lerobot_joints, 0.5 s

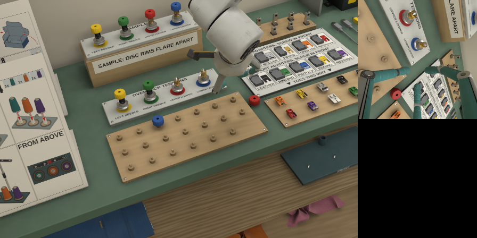R joints 34 127 -71 128 -122 65 -15, 122 -675 67, -14 -60 -79, -70 -50 50, 37, tips 0 -25 200, 21 13 199, -22 12 200. Torso joints 350. Base. Camera 368 112 732, -10 -71 -70, -97 22 -9
{"j1.pos": 33.9, "j2.pos": 126.9, "j3.pos": -71.1, "j4.pos": 127.9, "j5.pos": -121.6, "j6.pos": 65.5, "j7.pos": -15.0, "grip.pos": 21, "thumb_x.pos": 0.0, "thumb_y.pos": -24.7, "thumb_z.pos": 199.6, "index_x.pos": 21.3, "index_y.pos": 12.5, "index_z.pos": 199.5, "middle_x.pos": -21.9, "middle_y.pos": 12.3, "middle_z.pos": 199.6, "t1.pos": 350.5, "forward.pos": 0.0, "left.pos": 0.0, "turn_left.pos": 0.0}

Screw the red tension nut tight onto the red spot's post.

{"j1.pos": 43.8, "j2.pos": 137.2, "j3.pos": -91.5, "j4.pos": 113.9, "j5.pos": -77.2, "j6.pos": 42.9, "j7.pos": -88.4, "grip.pos": 21, "thumb_x.pos": 0.0, "thumb_y.pos": -24.7, "thumb_z.pos": 199.6, "index_x.pos": 21.6, "index_y.pos": 11.9, "index_z.pos": 199.8, "middle_x.pos": -22.1, "middle_y.pos": 12.4, "middle_z.pos": 199.5, "t1.pos": 349.2, "forward.pos": -0.1, "left.pos": 0.0, "turn_left.pos": 0.0}
